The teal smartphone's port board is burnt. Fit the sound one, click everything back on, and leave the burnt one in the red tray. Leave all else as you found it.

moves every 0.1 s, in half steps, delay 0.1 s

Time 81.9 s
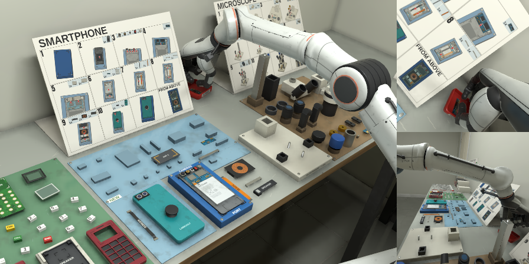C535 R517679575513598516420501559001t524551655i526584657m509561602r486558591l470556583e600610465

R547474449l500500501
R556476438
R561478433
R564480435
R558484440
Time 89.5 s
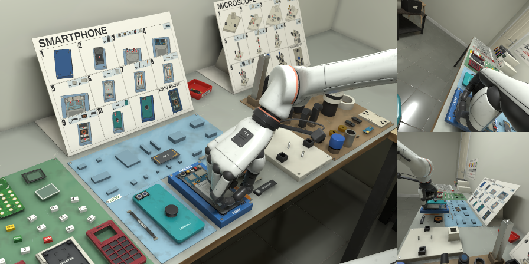C535 R538679440500600501420501440000t524555655i526578657m509562595r486559585l469558577e636568410

hold
R502500500
R502506500
R502508500
R502508502500500502500
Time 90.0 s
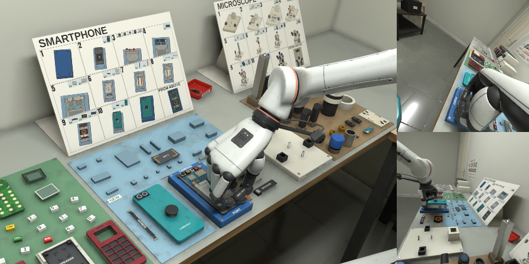C535 R538680440500600501420501440000t524555655i526578657m509562596r486558586l470557578e635568410

R502506502
R502506500
hold
R500502498
R500502496
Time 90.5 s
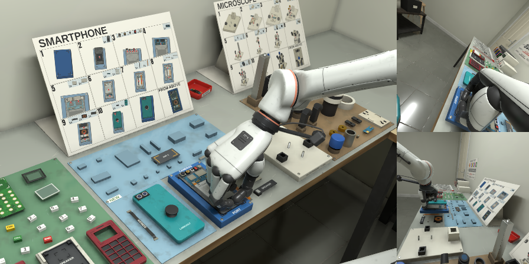C535 R537682440500600501420500440000t524555655i526578656m509562596r486558586l470557578e635568411

R500500496500502500500
R500500496
R502500498500502500500
R504500498
R504500498500502500500t500504498m500501499r499501499l500501499
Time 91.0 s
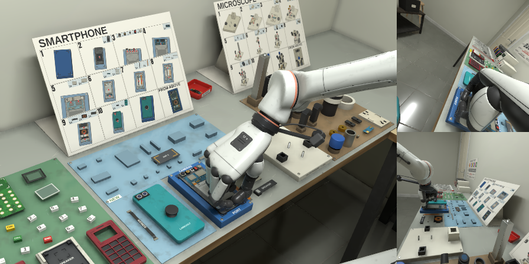C535 R537682440500600501419500441000t524555655i526578656m509562596r486558586l470557578e635568410

R504500498500504500500
R504500498
R504498498m500500499r500500499
R504498500
R502498500500498500500t500502499i500499499
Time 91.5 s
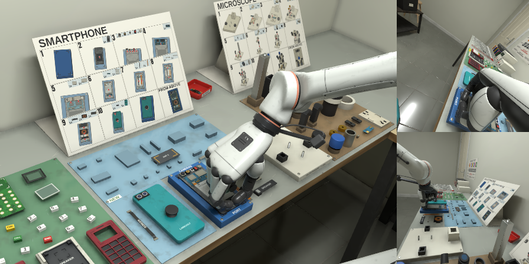C535 R537682440500600501418500443000t524555655i526578657m509563594r486559584l469558577e636568410

R502498500t501500500i500499500m500500501r500500501
Rt500499500i500501500
Rt500498500i500502500
Rt500497500
Rt500498500i499502500m500500503r500500503l501498503
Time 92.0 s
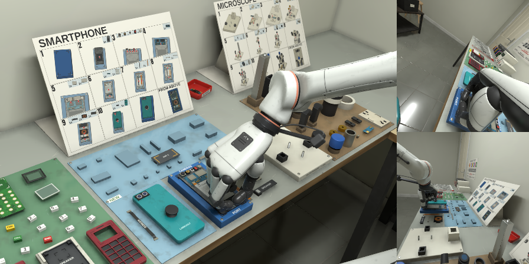C535 R537682439500600501418500442000t524553655i526579657m509563595r486559585l469558577e636568410

R502496502m500501505r500500504l501498505
R502494502i500501500m500502505r500501504l501499506
R502488500t500495500i499505500m500500503r500500503l501499503
R502480500t500494500i499506500m500500503r500500503l500500503
R502470500
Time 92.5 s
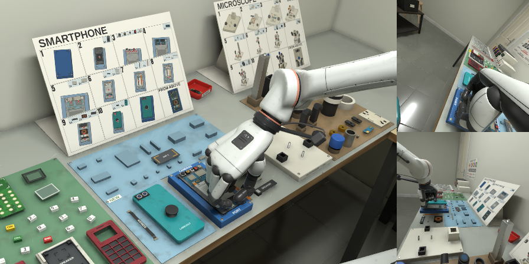C535 R537680440500600501418500442002t524550655i525584657m509563601r486559590l470555583e636568410

R502464500t501498500m500500503r500499502
R502468500
Rr500499501
Rm499499502r500499501
hold
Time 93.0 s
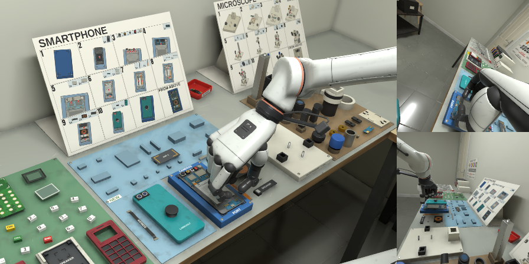C535 R538674440500600501418500442008t525546655i525587657m509563604r486558593l469556584e639568408

hold
R494488499
R487478495
R481480494
R479486492
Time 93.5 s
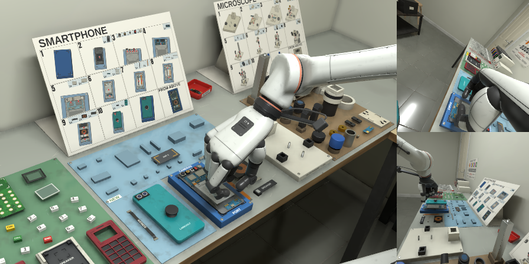C535 R535671439500600501418500442007t525546655i525587657m509562605r486557593l469556584e639568408

R485494495
hold
R502498500i501500500
hold
hold
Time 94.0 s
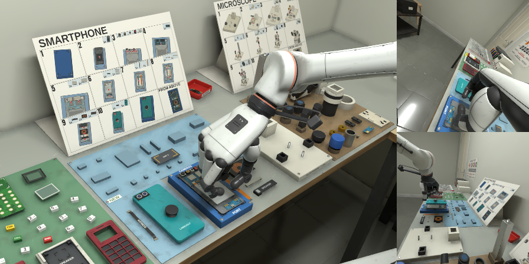C535 R533670438500600501418500442007t525546655i526587657m508562605r486557593l469556584e637568408

Rt500495505i498507507
Rt499479518i495525519
Rt500458522i495547520
Rt498452515i498546511
Rt499462503
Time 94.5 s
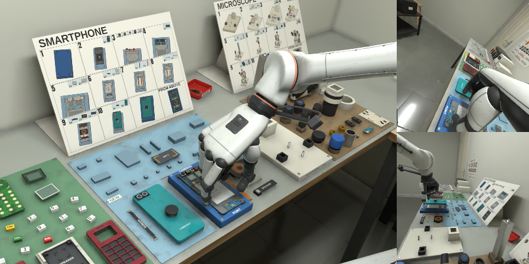C535 R533670438500600501418500442058t524514676i520626679m508562605r486557593l469556584e637568408

Rt498480497i501514497
Rt498491497
hold
Rt499498500
hold
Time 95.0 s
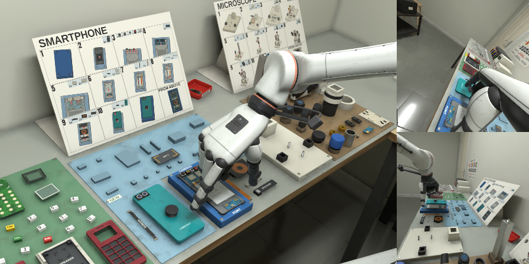C535 R533670438500600501418500442099t521484675i521648676m508562605r486557593l469556584e637568408

R502498500500502500500t500510502i500491502
R498496498500508500500t500515502i500485502
R490492497500516500500t500515501i500483501
R479490494500524500500t500511500i500488500
R471492491500532502500t500510500i500489500
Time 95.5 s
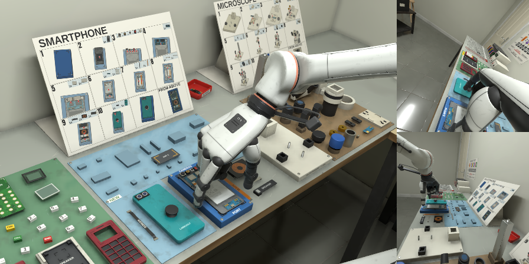C535 R531669438500600500414501449075t521500677i521631678m508562605r486557593l469556584e638568408

R467494487500536502500t500511500i500489500
R462496486502534502500t500511500i500495500
R460498486502534502500t500503500i500496500
R458500486502536502500t500502500
R458500486502536502500t500499500i500497500
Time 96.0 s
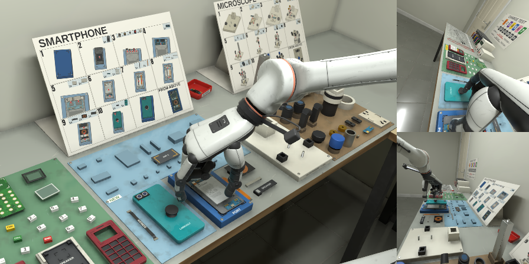C535 R520668434501600500402501480057t521513677i521620678m508562605r486557593l469556584e640567406

R458500486502534502500t500504500i500495500m501500496r500500497l501500497
R458502486502534504500t500502500i500499500m501500500r500500501l501500500
R458502486502534504500t500503500i500497500m501500500r499500500l501500500
R460504484500534502500t500500499i500502500m500500502r500500502l500500502
R460504486502534502500i500502500
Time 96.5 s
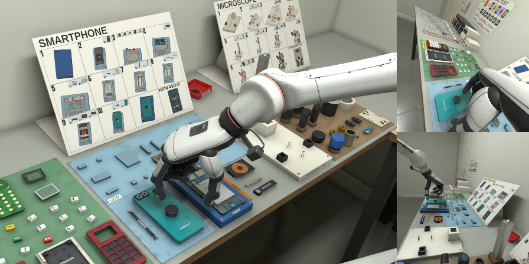C535 R509669431501600500401501512052t521515677i521615678m509562604r486557593l470556584e636568406

R460506486502534502500t500499500
R458508486502534502500
R459510488502534502500
R461510488502536502500
R461514488502536502500
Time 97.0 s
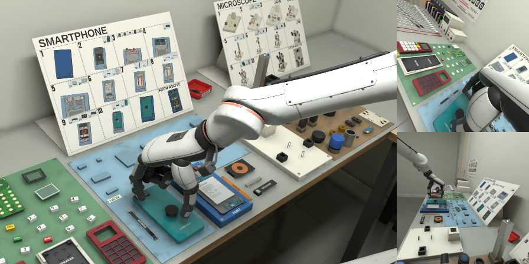C535 R497672427501600499410501543054t521514677i521618678m509562605r486557594l470556585e626569406

R463518488502536502500
R469522491502534502500
R477524492502532502500
R487520495502528502500
R494516499502520502500
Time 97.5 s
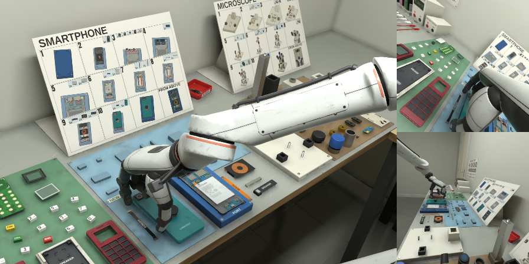C535 R489678424499600499428500570054t521515677i521618678m509562605r486557594l470556585e613573404

R498508500502510500500
hold
R502498500
hold
hold
R502502500
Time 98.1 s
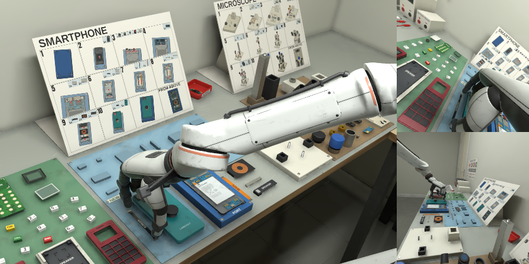C535 R488679424499600500433499574054t521515677i521618678m509562605r486557594l470556585e610574403

R504508500
R504512498
R502510500
R502508500
R502504502
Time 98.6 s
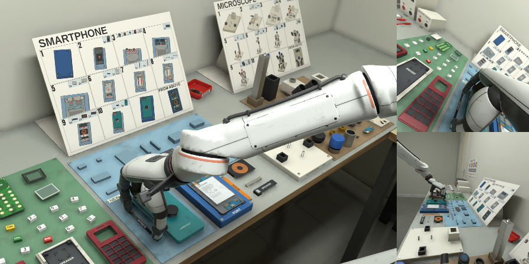C535 R488682424499600501433499574054t521514677i521618678m509562605r486557594l470556585e609575403

R502504500
Rt500503500i500498500
Rt500505500i500495500
hold
Rt500505500i500495500
Rt500505500i500495500
hold
Rt500505500i501500500
Rt501504500i501496500r500500499
Rt501509499i501491499m500500497r500500496l501500497
Rt501513499i501486499m500499495
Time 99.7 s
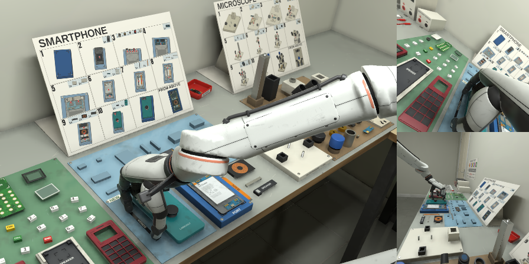C535 R488682424499600500433499574050t521517677i521615678m509562605r486557594l470556585e609575403

Rr500500496l501501496
R504502500m500500495r500500496l501501496
R504498500m500500495r500500496
R504494500r500501496l500501497
R502490502m500500496r500501496l500501497
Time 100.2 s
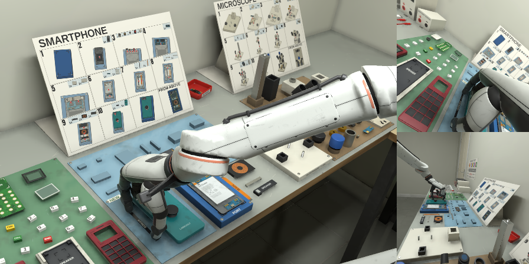C535 R488682424499600501433499574049t521517677i521614678m509562597r486557587l470557579e609575403

R502486502m500500496r499501496l500501497
R502484502m500500496r499501496l500501497
R508476503m500501496l500501497
R517466510
R539462524m500502498r500502498l500501498
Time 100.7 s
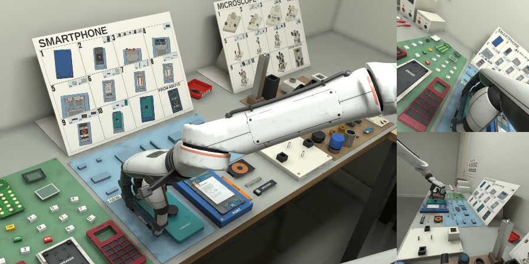C535 R489678424499600500433499574049t521517677i521614678m509562591r486558581l469559574e611574403

R560468538
R575476548
R586482555
R590490557
R588498553
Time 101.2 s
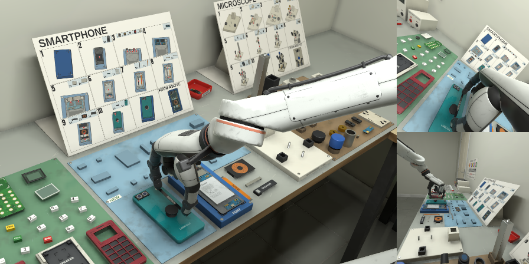C535 R505671435499600500433499574050t521517677i521614678m509564589r486560580l469560572e628569405

R580504550
R567508543
R548512531
R530512519
R515506508
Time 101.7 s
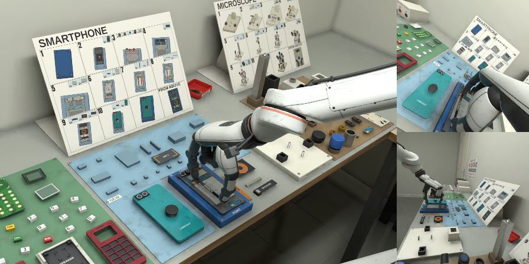C535 R524672447499600500433499574050t521517677i521614678m509564589r486560580l469560572e644567404

hold
R502500500
hold
hold
R502502502
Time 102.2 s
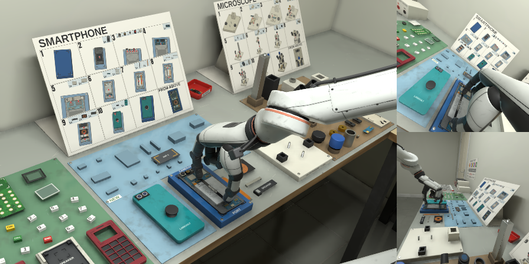C535 R526673448499600501433499574050t521517677i521614678m509564589r486560580l469560572e645567404

R500506502
R500508502
R502506502
hold
R502500500
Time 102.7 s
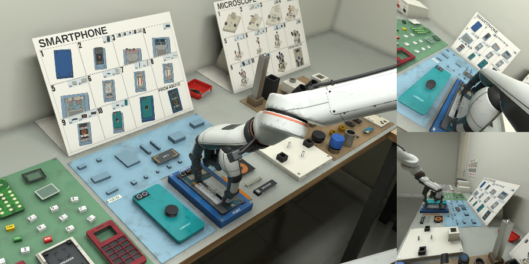C535 R526675448500600501433499574050t521517677i521614678m509564589r486560580l469560572e644567404

hold
Rr499501499
Rt500510499i501490499m500499503r500500502l501499502
Rt500504500i500497500m500498509r500498508l501498503
Rt500499500i500502500m500500511l501497510
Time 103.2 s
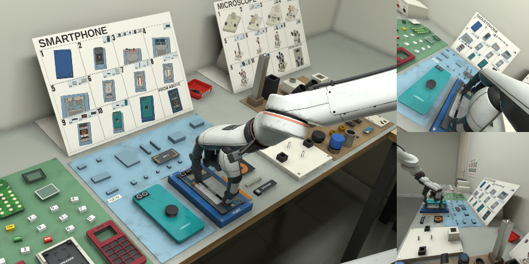C535 R526675448500600501433499574050t521517677i521614678m509563590r486560580l469560572e644567404

Ri500503500m500501510r500498510l501498506
Ri500504500m500500508l500499503
Rt500499500r500498504l500500502
Rt500499500r500500503
Ri501500500l500500502
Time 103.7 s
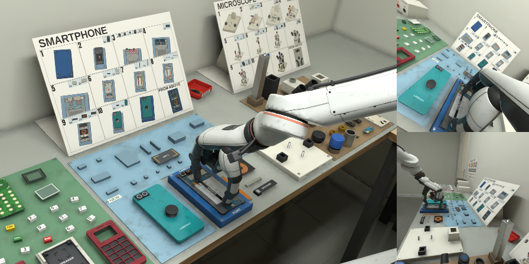C535 R526675448500600501433499574052t521516677i521617678m509562605r486557592l469556581e644567404

R502502502i500499500l501500502
R502504500
R502506500l501499502
R502508500
R502512502
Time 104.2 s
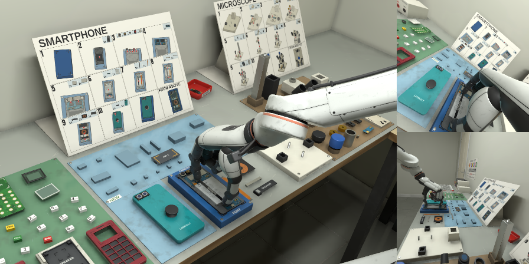C535 R526675448499600501433499574053t521516677i521617678m509562605r486557594l470556584e643567404

R504514500
Rt500501500
hold
R504506502t501501500i501500500
R504502502
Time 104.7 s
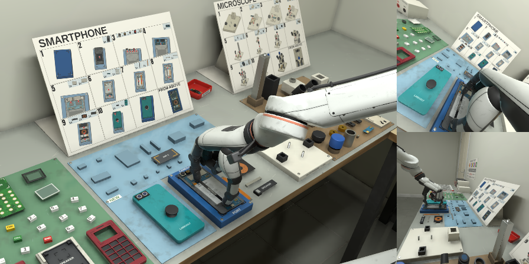C535 R526676448499600501433499574053t521516676i521617678m509562605r486557594l470555585e643567404

R504496500
R502490500
R502486500
R502482500
hold
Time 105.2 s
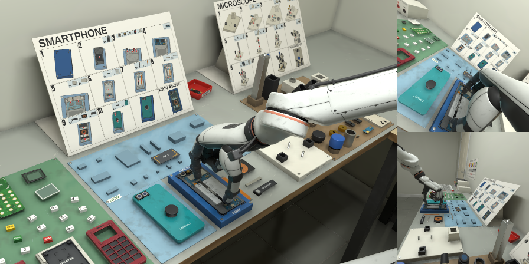C535 R526674448500600501433499574052t522516676i522617678m509562605r486557594l470555585e644567404

hold
R500498502
hold
R502498502t500499500i500501500
R511492507
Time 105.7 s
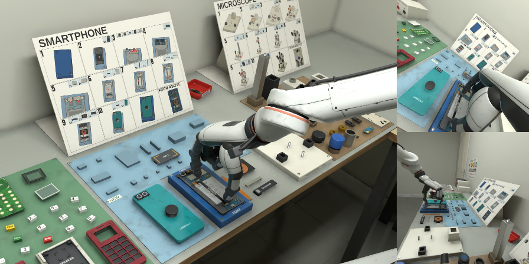C535 R526673448500600501433499574052t522516676i522617678m509562605r486557594l470555585e645567404

R524484518
R542488534
R557500544t500499500
R559520548
R553534541500502500500
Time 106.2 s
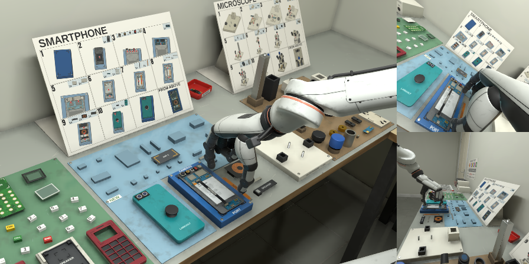C535 R536671456499600501433499574053t522515676i522618678m509562605r486557594l470555585e651568401

R535540526
R517534512
R507520505
R502506502
hold
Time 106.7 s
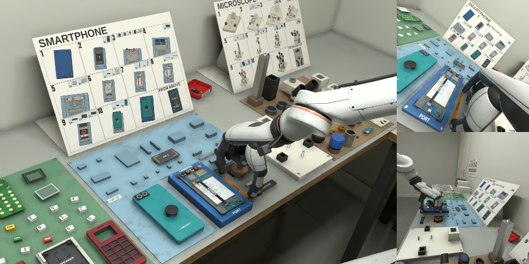C535 R542680461499600500434499575054t521515676i522618678m509562605r486557594l470555585e651568400

hold
R504504500
R504508500
R504510502498500500500
R502508502
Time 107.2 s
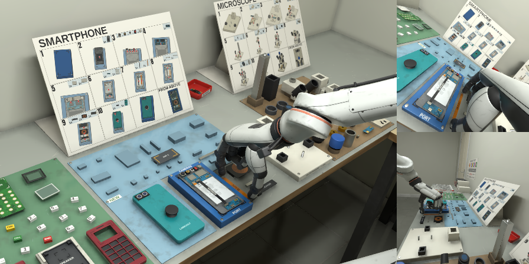C535 R542681461499600500434499575054t521515676i522618678m509562605r486557594l470555585e651568401

R502508500
R502506500
hold
R502502500
hold
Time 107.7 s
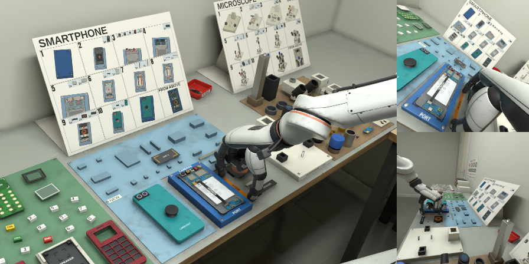C535 R542682461499600500434499575054t521515676i522618678m509562605r486557594l470555585e650567401

Rt500503500i500497500
Rt500505500i500495500
Rt500505500
Rt500505500i500495500
Rt500499500i500499500
Rt500504500i500495500m500500499r500500499l500500499
Rt500509500i500490500m500500496r500500496l500501497
Rt501513499i501486499m500499495l501501496
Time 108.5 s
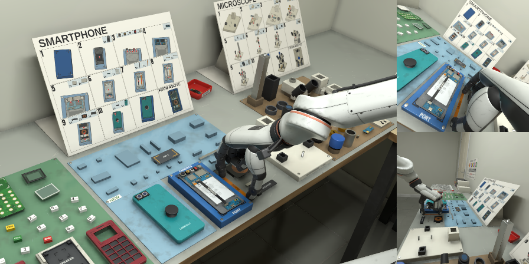C535 R542682461499600500434499575049t521518677i521616678m509562605r486557594l470555584e650567401

Rm500500495r500500496l501501496
R502500500m500500495r500500496l501501496
R502496500m500500496r500500496
R502492500m500500496r500501496l500501497
R502488500t500513499i501487499m500500496r500501496l500501497
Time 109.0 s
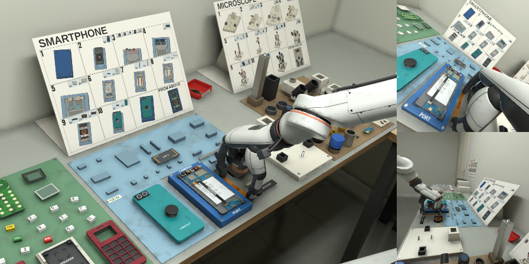C535 R542682461499600500434500575049t522518677i521615678m509562597r486557587l470557578e650567401

R502486500
R500484500m500500496r499501496l500501497
R498476498
R496468496m500501497r499501497l500501497
R485460488
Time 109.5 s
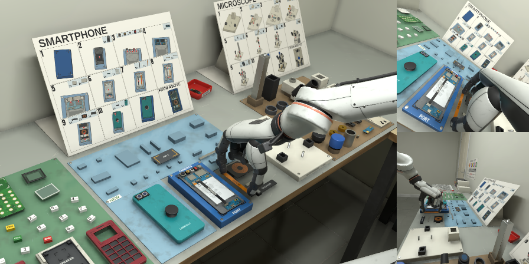C535 R542677461499600500434500575049t521518677i521615678m509562591r486558582l469559574e652568400

R471462477m500502498r500502498
R461474470502498500500
R460494468
R473508477
R487512487
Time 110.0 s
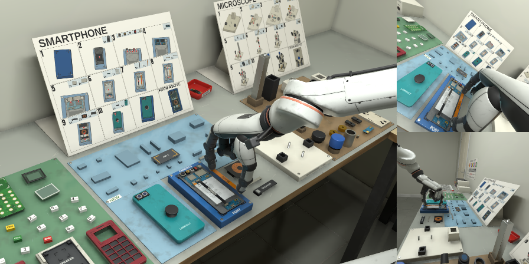C535 R533671454500600501433499574050t521518677i521615678m509564589r486560580l469559572e651567401

R495510494
hold
hold
hold
R502504502
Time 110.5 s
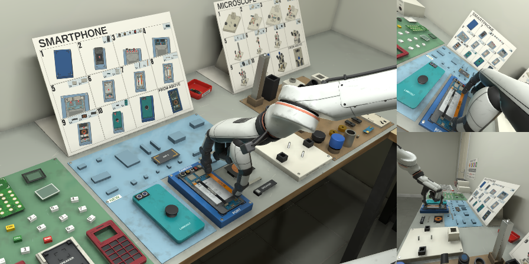C535 R532673453499600501433499574050t521518677i521615678m509564589r486560580l469559572e649567402

R502508502
R502508502
R502504500
R502502500
hold
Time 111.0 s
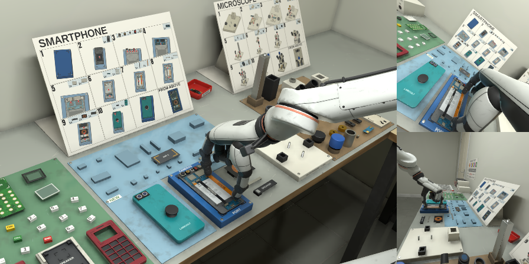C535 R532675453499600501433499574050t521518677i522615678m509564589r486560580l469559572e648567402

hold
Rr500501500
Rt500509499i500491499m500499504r500500502l501499502
Rt500502500i500497500m500497510r500498509l501497508
Rt500498500i500501500m500499509r500498508l501498508
Rt500497500i500502500m500498511r500498510l501498509
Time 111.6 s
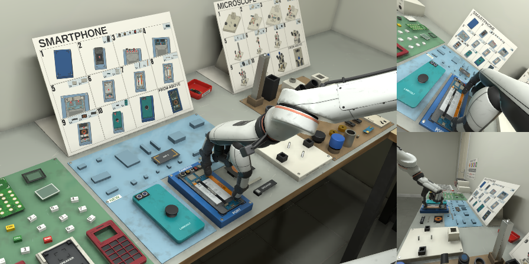C535 R532675453499600501433499574049t521518677i521615678m509562596r486559585l470557577e648567402

Rm500500508r500499507
Rr500499504l500499504
R502502502r500500502
R502504500
R502506500
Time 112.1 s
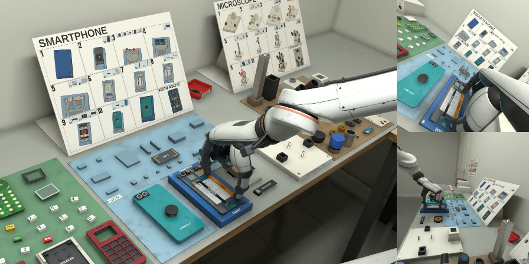C535 R532675453499600501433499574052t521515677i521617678m509562605r486557594l470555585e648567403

R502510500
R502512500t500501500
R504514500
hold
R504512502
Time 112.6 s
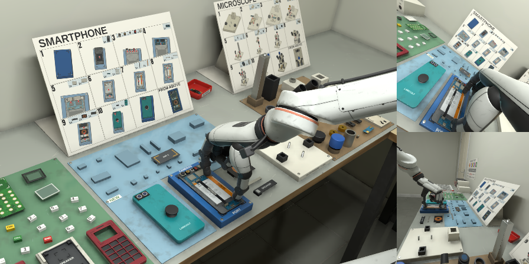C535 R532676453499600501433499574052t521515677i521617678m509562605r486557594l470555585e647567403

R504506502t501501500
R504500502
R504496500
R502490500
R502484500
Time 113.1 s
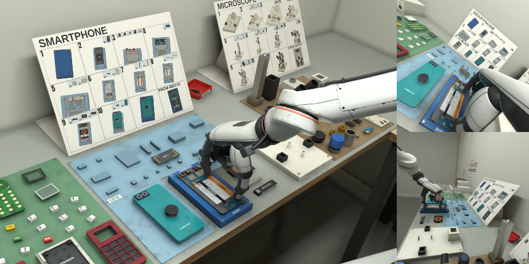C535 R532675453499600501433499574052t522516677i521617678m509562605r486557594l470555585e648567403

R500482502
hold
R502496500
hold
hold
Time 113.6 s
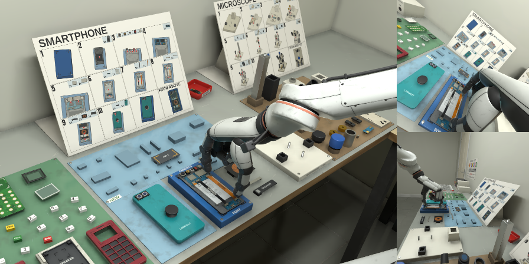C535 R532673453499600501433499574052t522516677i521617678m509562605r486557594l470555585e649567402

R509490505
R515482510
R520484514
R520492514
R515496510
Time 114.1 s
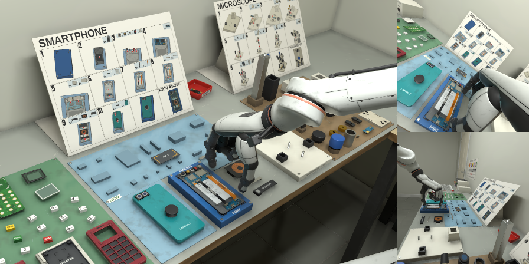C535 R535670455499600501433499574052t522516677i521617678m509562605r486557594l470555585e652568401

hold
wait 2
Rt500499500i500501500
Rt500492501i500509501
Rt500481501i500520501
Rt500474499i500526498
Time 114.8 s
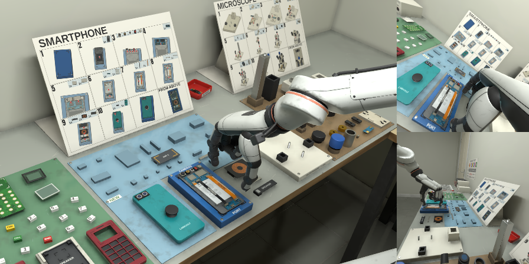C535 R536670456499600501433499574055t522514677i521620678m509562605r486557594l470555585e653568400

Rt500477497i501520497
hold
Rt500494499i500504499
hold
hold
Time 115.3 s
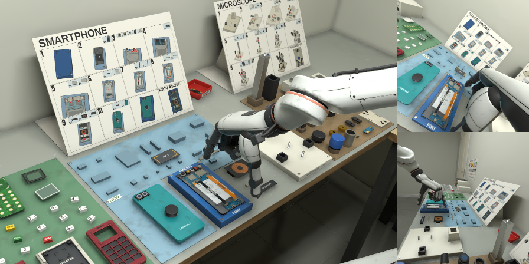C535 R536670456499600501433499574099t521484675i522648676m509562605r486557594l470555585e653568401

hold
hold
hold
R502496500498496500500t500506502i500492502
R502492500498490500500t500512502i500486502
R504490504500482500500t500515501i500483501
